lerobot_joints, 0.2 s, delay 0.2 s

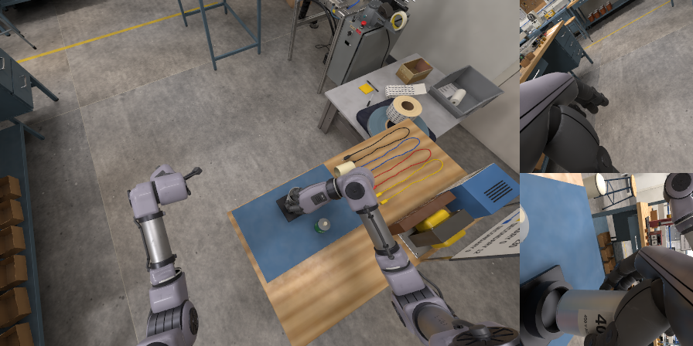R joints -5 22 118 69 -87 -113, 408 -207 114, 55 28 -79, -47 88 -1, 49, tips 15 13 124, 23 78 125, 5 78 125, -12 42 56, -28 40 51. L joints 17 -4 96 159 76 -149, 586 178 124, 8 -2 -100, -85 -52 -6, 96, tips 15 12 123, 26 -105 124, 5 -106 125, -16 -106 122, -40 -102 103. Torso joints 595. Base. Camera 218 -18 826, 41 -12 -91, -29 -96 0
{"right_j1.pos": -5.2, "right_j2.pos": 22.2, "right_j3.pos": 117.9, "right_j4.pos": 69.3, "right_j5.pos": -86.9, "right_j6.pos": -112.8, "right_grip.pos": 51, "right_thumb_x.pos": 15.2, "right_thumb_y.pos": 13.5, "right_thumb_z.pos": 124.2, "right_index_x.pos": 23.3, "right_index_y.pos": 78.0, "right_index_z.pos": 125.1, "right_middle_x.pos": 5.0, "right_middle_y.pos": 77.7, "right_middle_z.pos": 125.3, "right_ring_x.pos": -11.7, "right_ring_y.pos": 42.4, "right_ring_z.pos": 55.7, "right_little_x.pos": -27.6, "right_little_y.pos": 39.6, "right_little_z.pos": 51.1, "left_j1.pos": 17.0, "left_j2.pos": -3.6, "left_j3.pos": 95.6, "left_j4.pos": 158.9, "left_j5.pos": 75.7, "left_j6.pos": -149.4, "left_grip.pos": 100, "left_thumb_x.pos": 15.0, "left_thumb_y.pos": 12.0, "left_thumb_z.pos": 123.1, "left_index_x.pos": 25.9, "left_index_y.pos": -105.4, "left_index_z.pos": 124.4, "left_middle_x.pos": 5.0, "left_middle_y.pos": -106.2, "left_middle_z.pos": 125.3, "left_ring_x.pos": -16.1, "left_ring_y.pos": -106.4, "left_ring_z.pos": 121.7, "left_little_x.pos": -39.7, "left_little_y.pos": -102.0, "left_little_z.pos": 103.2, "t1.pos": 594.8, "forward.pos": 0.0, "left.pos": 0.0, "turn_left.pos": 0.0}

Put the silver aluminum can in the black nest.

{"right_j1.pos": -5.8, "right_j2.pos": 21.0, "right_j3.pos": 115.0, "right_j4.pos": 68.3, "right_j5.pos": -85.9, "right_j6.pos": -116.1, "right_grip.pos": 36, "right_thumb_x.pos": 16.0, "right_thumb_y.pos": 21.9, "right_thumb_z.pos": 123.6, "right_index_x.pos": 23.3, "right_index_y.pos": 72.6, "right_index_z.pos": 124.5, "right_middle_x.pos": 5.0, "right_middle_y.pos": 74.3, "right_middle_z.pos": 124.0, "right_ring_x.pos": -11.5, "right_ring_y.pos": 42.0, "right_ring_z.pos": 56.4, "right_little_x.pos": -27.3, "right_little_y.pos": 39.3, "right_little_z.pos": 51.8, "left_j1.pos": 17.0, "left_j2.pos": -3.6, "left_j3.pos": 95.6, "left_j4.pos": 158.9, "left_j5.pos": 75.7, "left_j6.pos": -149.4, "left_grip.pos": 100, "left_thumb_x.pos": 15.0, "left_thumb_y.pos": 11.9, "left_thumb_z.pos": 123.1, "left_index_x.pos": 25.9, "left_index_y.pos": -105.4, "left_index_z.pos": 124.4, "left_middle_x.pos": 5.0, "left_middle_y.pos": -106.2, "left_middle_z.pos": 125.3, "left_ring_x.pos": -16.1, "left_ring_y.pos": -106.4, "left_ring_z.pos": 121.7, "left_little_x.pos": -39.7, "left_little_y.pos": -102.0, "left_little_z.pos": 103.2, "t1.pos": 594.9, "forward.pos": 0.1, "left.pos": 0.0, "turn_left.pos": 0.0}
